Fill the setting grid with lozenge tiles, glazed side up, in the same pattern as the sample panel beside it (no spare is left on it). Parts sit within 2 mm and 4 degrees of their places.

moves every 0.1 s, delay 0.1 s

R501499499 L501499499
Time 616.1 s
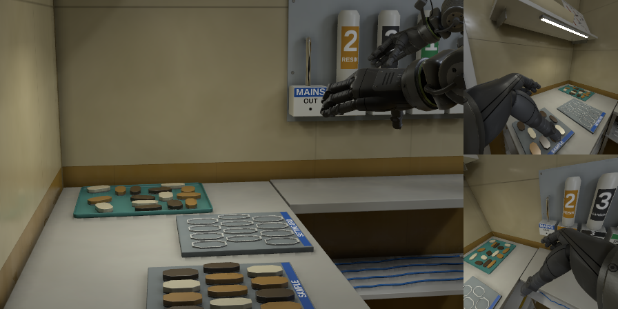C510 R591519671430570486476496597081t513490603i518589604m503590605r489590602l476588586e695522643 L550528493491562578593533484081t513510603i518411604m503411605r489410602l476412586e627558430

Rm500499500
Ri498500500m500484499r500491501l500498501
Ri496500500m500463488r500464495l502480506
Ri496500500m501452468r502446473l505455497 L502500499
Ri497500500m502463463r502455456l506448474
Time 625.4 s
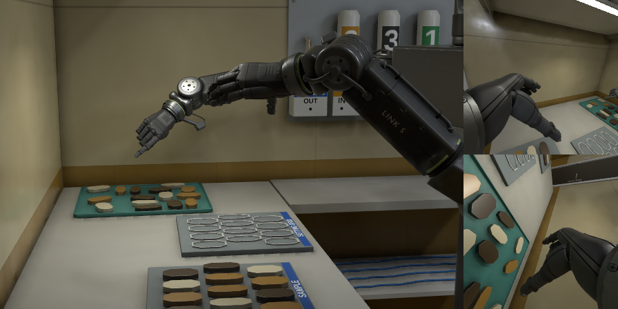C510 R442578682434575509487500401061t513489603i513589604m505537563r492534556l482533550e545530703 L507529529469562572594533512081t513510603i518411604m503411605r489410602l476412586e600559491

R501528499e497525498 L501528500e500527501
R501532499e497528498 L501532499e501530501
R501531499e498529499 L502531499e501530501
R502525500e499529499 L502526499e499527500
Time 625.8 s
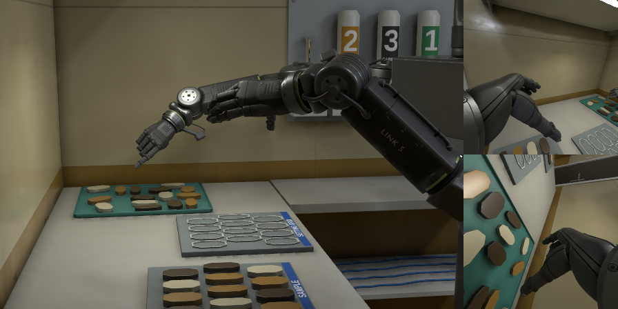C510 R442587682434575508487500401061t513489603i513589604m505537563r492534556l482533550e544538703 L507537529469562572594533512081t513510603i518411604m503411605r489410602l476412586e600567491

R502515500e500523500 L502516500e497519500
hold
hold
hold
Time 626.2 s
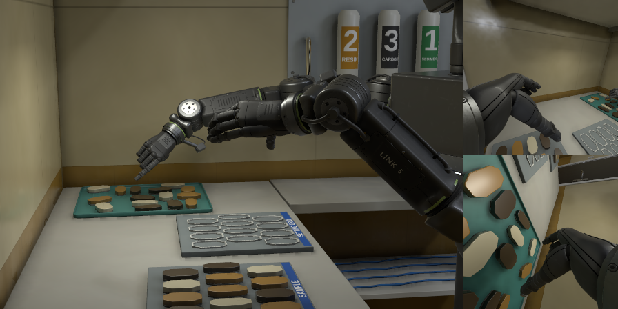C510 R442592682434574509487500401061t513489603i513589604m505537563r492534556l482533550e545544703 L507542529469562572594533512081t513510603i518411604m503411605r489410602l476412586e599572491

hold
R500501500500500498500t500501500i500499500
R499504501500500496500t500507501i500493501
R498513503499500494500t500511501i500488501
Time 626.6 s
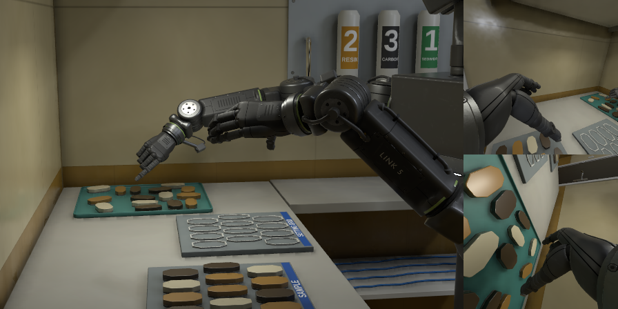C510 R442593682436576508487500401055t513493604i513584605m505537563r492534556l482533550e544544702 L507542529469562572594533512081t513510603i518411604m503411605r489410602l476412586e599572491

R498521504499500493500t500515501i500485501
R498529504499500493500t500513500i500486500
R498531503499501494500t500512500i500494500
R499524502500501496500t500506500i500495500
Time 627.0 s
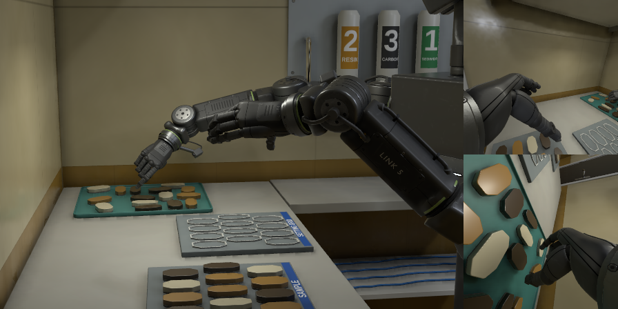C510 R441601683441580507487500401034t513507604i513570605m505537563r492534556l482533550e539544698 L507543529469562572594533512081t513510603i518411604m503411605r489410602l476412586e599572491

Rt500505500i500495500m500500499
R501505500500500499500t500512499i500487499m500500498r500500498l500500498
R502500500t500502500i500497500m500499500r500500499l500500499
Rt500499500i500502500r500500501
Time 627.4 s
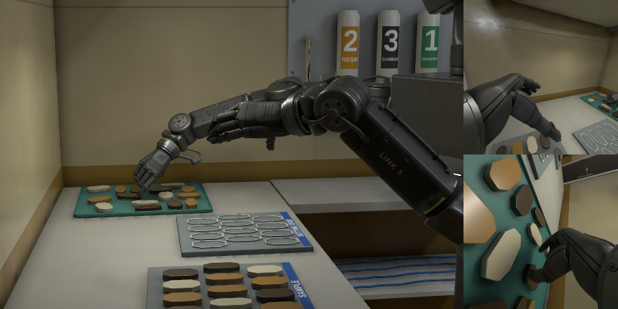C510 R441604684443582508487500401020t513517604i513561605m505537562r492534554l482533549e537545696 L507542529469562572594533512081t513510603i518411604m503411605r489410602l476412586e599572491

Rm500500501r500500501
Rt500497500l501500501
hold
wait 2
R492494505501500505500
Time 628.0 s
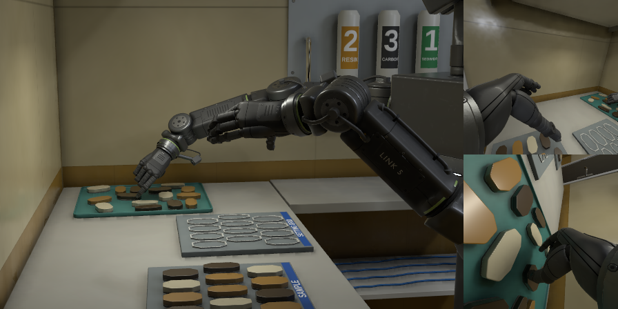C510 R441605684443582507487500401027t513512604i513567605m505537563r492534556l482533550e537545696 L507543529469562572594533512081t513510603i518411604m503411605r489410602l476412586e599572491

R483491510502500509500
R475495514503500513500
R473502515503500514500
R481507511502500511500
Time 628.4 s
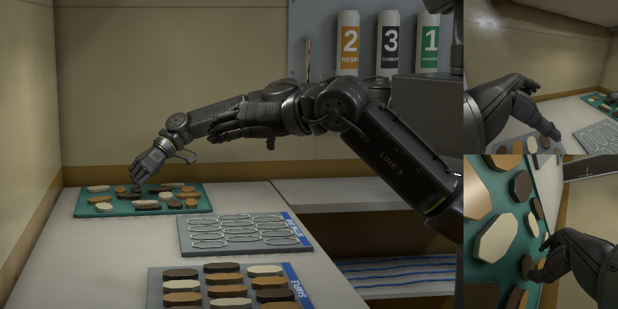C510 R434603687434575509487500401027t513512604i513567605m505537563r492534556l482533550e533547692 L507543529469562572594533512081t513510603i518411604m503411605r489410602l476412586e599572491

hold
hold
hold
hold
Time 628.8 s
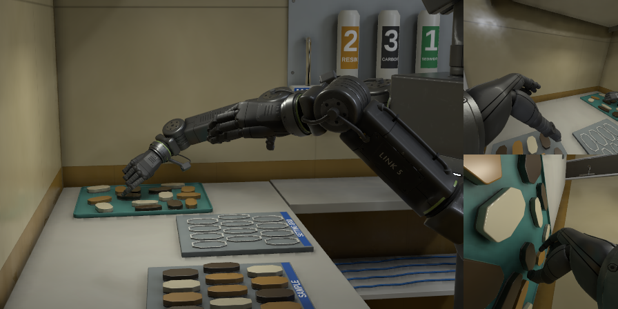C510 R431605689430571509487500401027t513512604i513567605m505537563r492534556l482533550e531551690 L507542529469562572594533512081t513510603i518411604m503411605r489410602l476412586e600572491

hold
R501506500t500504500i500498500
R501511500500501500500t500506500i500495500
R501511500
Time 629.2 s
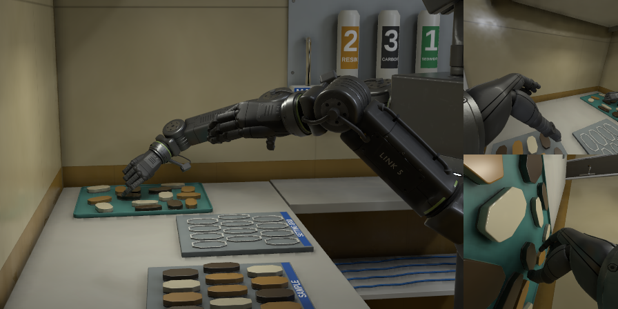C510 R431607689430571510486500401022t513515604i513564605m505537563r492534556l482533550e531552689 L507543529469562572594533512081t513510603i518411604m503411605r489410602l476412586e599572491

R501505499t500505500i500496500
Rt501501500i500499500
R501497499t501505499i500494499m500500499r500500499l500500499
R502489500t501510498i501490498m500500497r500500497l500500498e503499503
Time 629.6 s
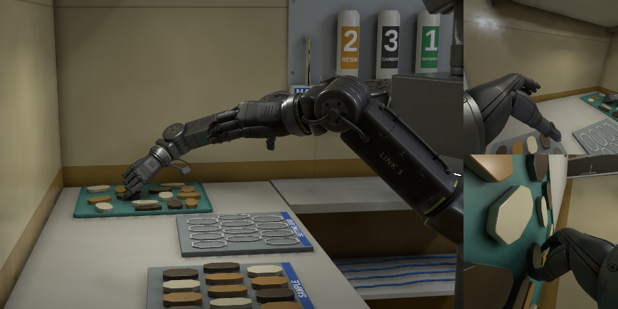C510 R431608689430571510486500401022t512516605i513563605m505537562r492534555l482533550e530553689 L507543529469562572594533512081t513510603i518411604m503411605r489410602l476412586e599572491

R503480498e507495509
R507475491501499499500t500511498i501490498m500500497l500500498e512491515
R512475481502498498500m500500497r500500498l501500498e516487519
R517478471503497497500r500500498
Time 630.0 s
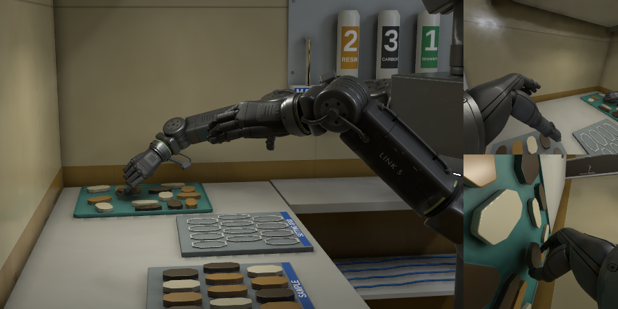C510 R432602687431572510487501401020t513517604i513562605m505537559r492534553l482533547e534550693 L507543529469562572594533512081t513510603i518411604m503411605r489410602l476412586e600572491

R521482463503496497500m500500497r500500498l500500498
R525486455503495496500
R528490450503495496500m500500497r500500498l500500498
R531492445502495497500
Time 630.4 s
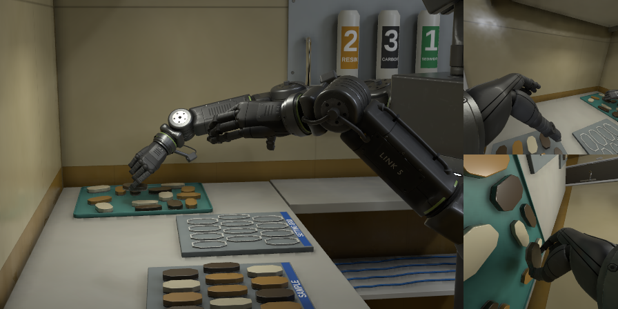C510 R440597673434574510492506401020t512517604i513562605m505537555r492534550l482533545e540546699 L507543529469562572594533512081t513510603i518411604m503411605r489410602l476412586e599572491

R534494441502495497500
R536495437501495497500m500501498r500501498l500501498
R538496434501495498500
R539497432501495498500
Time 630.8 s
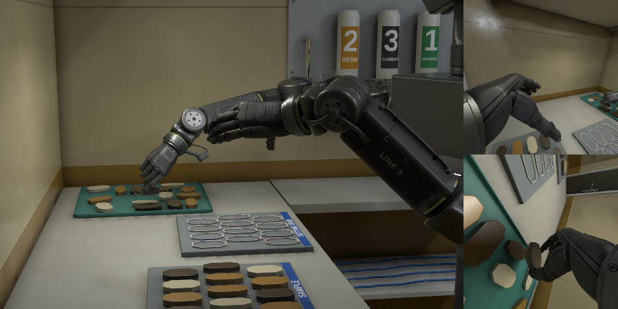C510 R450596656435576509496509400020t512517604i513562605m505538553r492534548l482534543e544543702 L507543529469562572594533512081t513510603i518411604m503411605r489410602l476412586e599572491

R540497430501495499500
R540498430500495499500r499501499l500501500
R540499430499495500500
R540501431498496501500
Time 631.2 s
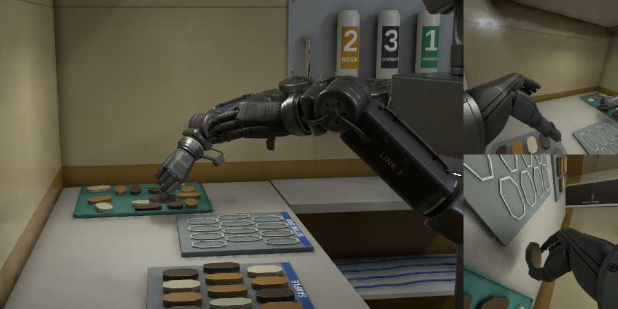C510 R462596634436576506501510400021t512517604i513562605m505538553r491535547l482535543e543544702 L507543529469562572594533512081t513510603i518411604m503411605r489410602l476412586e599572491

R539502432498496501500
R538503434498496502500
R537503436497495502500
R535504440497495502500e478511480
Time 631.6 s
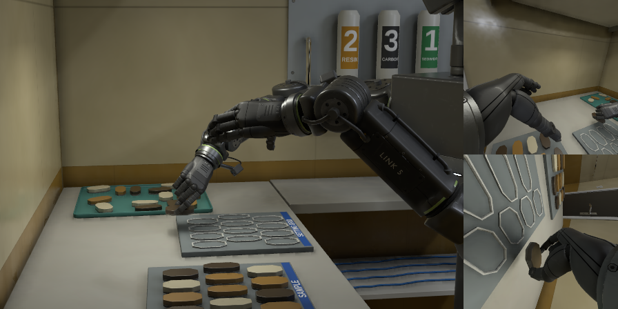C510 R475597611434575501506508400021t512517604i513562605m505538553r491535547l482535543e538547697 L507543529469562572594533512081t513510603i518411604m503411605r489410602l476412586e599572491

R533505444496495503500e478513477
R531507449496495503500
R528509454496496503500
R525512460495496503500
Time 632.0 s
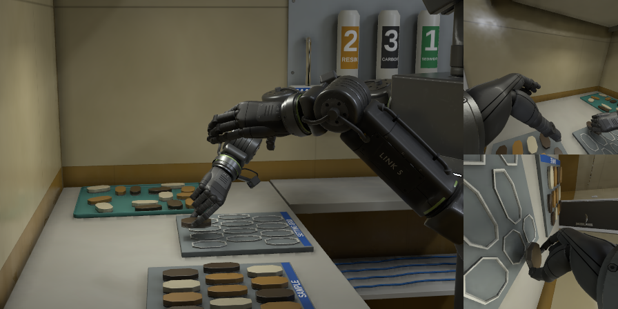C510 R484600596432573496511504401021t512517604i513562605m505538553r491535547l482535543e532552690 L507543529469562572594533512081t513510603i518411604m503411605r489410602l476412586e599572491

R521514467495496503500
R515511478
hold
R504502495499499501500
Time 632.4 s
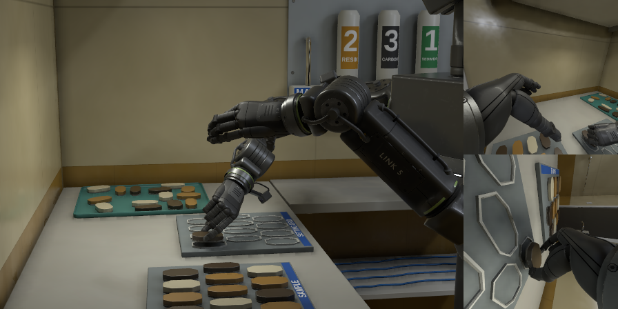C510 R489603587431571491514501401021t512517604i513562605m505538553r491535547l482535543e529556686 L507543528469562572594533512081t513510603i518411604m503411605r489410602l476412586e599572491

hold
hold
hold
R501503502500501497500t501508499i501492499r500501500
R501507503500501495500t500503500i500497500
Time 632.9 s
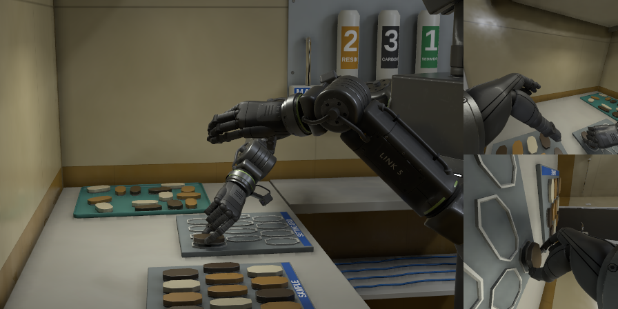C510 R489604587430571490514500401021t512517604i513562605m505538553r491535547l482535543e529557686 L507543528469562572594533512081t513510603i518411604m503411605r489410602l476412586e599572491

Rt500499500i500501500r500499500
R500504501500501497500t500499500i500501500r500499500
Rt500498500i500502500
Rt500498500i500502500
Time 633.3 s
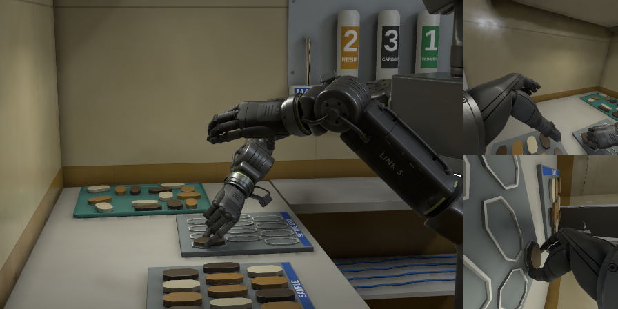C510 R489606588434574491513500401023t512515604i513564605m505538553r491535547l482535543e529557686 L507543528469562572594533512081t513510603i518411604m503411605r489410602l476412586e599572491

R501498500t500497500i500502500
R501496500t500497500m500499502r500500501l500500501
R502488500i500501500m500499506l500500503
R501481501500501500500i500501500m500498506r500499505l500499503
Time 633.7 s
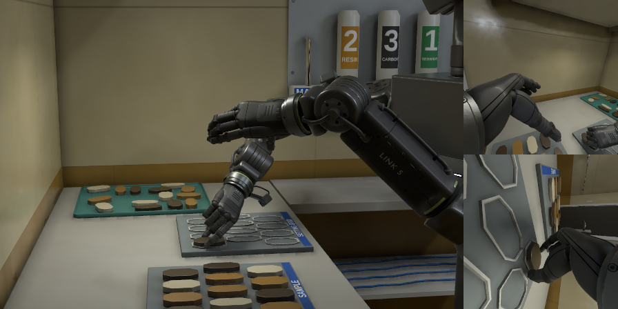C510 R489605588434574491513499401027t512512604i513566605m505537555r491535548l481535544e529556686 L507543528469562572594533512081t513510603i518411604m503411605r489410602l476412586e599572491

R500477510500506500500m500499506r500499504l501498505
R498478520500512499500m500500504l501498503
R496482531500518499500m500501503r500500502l501499502
R495486540500522499500r500500502l500500501
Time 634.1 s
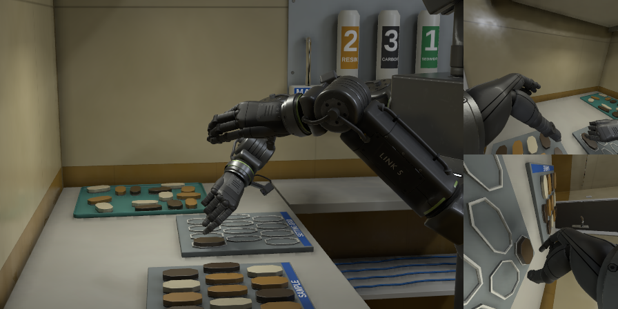C510 R488598593434575498503499400027t512512604i513567605m505536561r492534552l482533548e531553689 L507543528469562572594533512081t513510603i518411604m503411605r489410602l476412586e599572491

R493490548500525498500l500500502
R492492554500526498500m500500501r500500502
R491495560500527498500
R490496565500527499500
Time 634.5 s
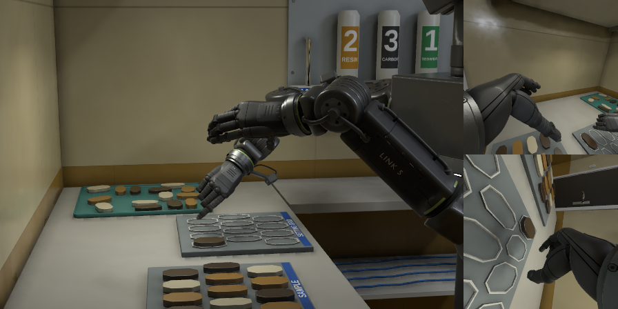C510 R485596610437577515476499403027t512512604i513567605m505537562r492534555l482533550e537549696 L507543529469562572594533512081t513510603i518411604m503411605r489410602l476412586e599572491

R490497570500527499500r500500501
R489498573500527498500
R488499576500527498500
R488500577500527499500
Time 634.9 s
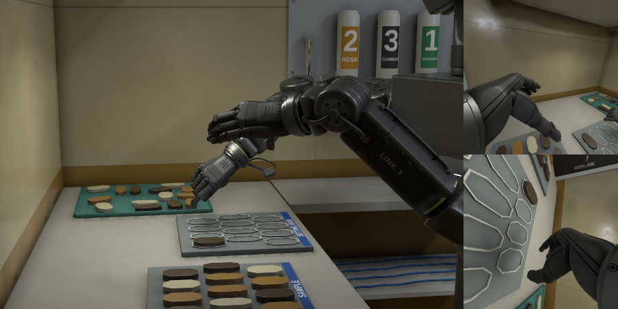C510 R481595636447578534445500416027t512512604i513567605m505537562r492534556l482533550e547542704 L507543529469562572594533512081t513510603i518411604m503411605r489410602l476412586e599572491

R488501578499528499500
R488501579499528499500e527485513
R488502579499527499500
R488503577499527499500
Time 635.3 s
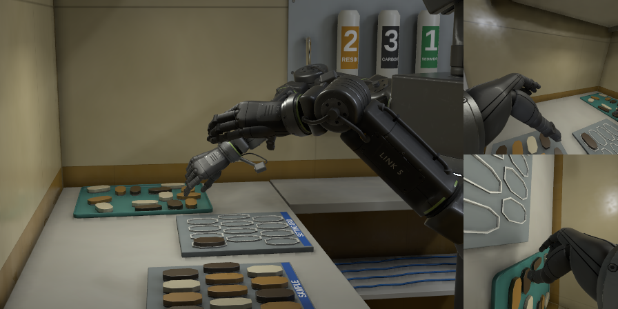C510 R477596658459579545426500433027t512512604i513567605m505537562r492534556l482533550e557536709 L507542529469562572594533512081t513510603i518411604m503411605r489410602l476412586e599572491

R488504575499527499500
R488505573499527499500
R489506569499527499500
R489507565499527499500
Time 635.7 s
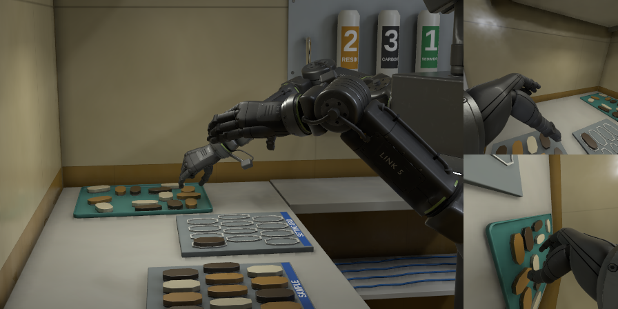C510 R473598682475580554409500458027t512512604i513567605m505537562r492534556l482533550e561533711 L507543529469562572594533512081t513510603i518411604m503411605r489410602l476412586e600572491

R490508559499527500500
R491509553499527500500
R492513546499525500500
R494515538499521500500
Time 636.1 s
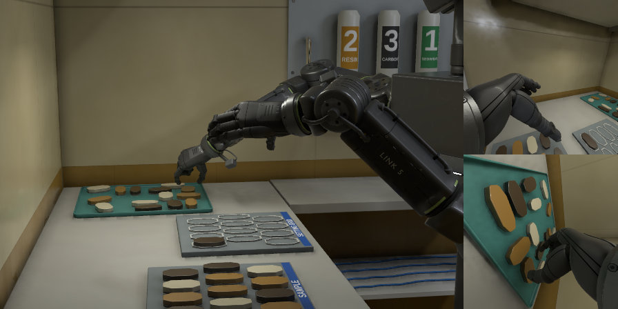C510 R470602701494582557401500489027t512512604i513567605m505537562r492534556l482533550e559534710 L507543529469562572594533512081t513510603i518411604m503411605r489410602l476412586e600572491

R496512524500514500500
hold
R500502504
R501500501500501500500
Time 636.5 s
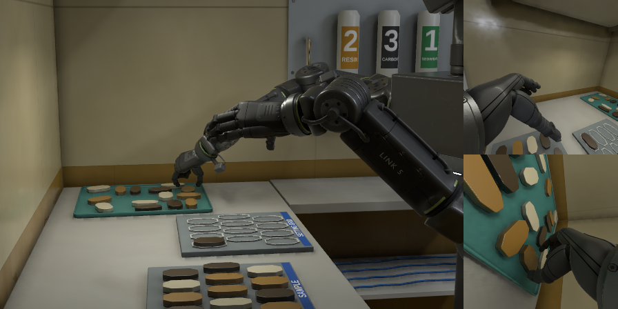C510 R469604706499582558400500498027t512512604i513567605m505537562r492534556l482533550e556536709 L507543529469562572594533512081t513510603i518411604m503411605r489410602l476412586e600572491

hold
hold
R501505499t500503500i500497500
R501511499t500505500i500495500
hold
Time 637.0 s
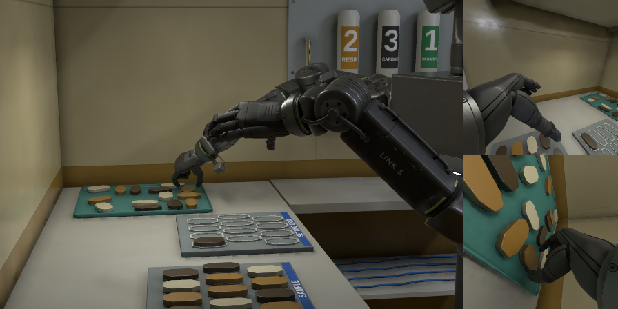C510 R469606706499582557400500498024t512514605i513564605m505537562r492534556l482533550e555537709 L507543529469562572594533512081t513510603i518411604m503411605r489410602l476412586e600572491

Rt500505500i500496500
Rt500501500i500499500
R502497499t501505499i501495499m500500499r500500499l500500499
R501489499t501510498i501490498m500500497r500500497l501500498
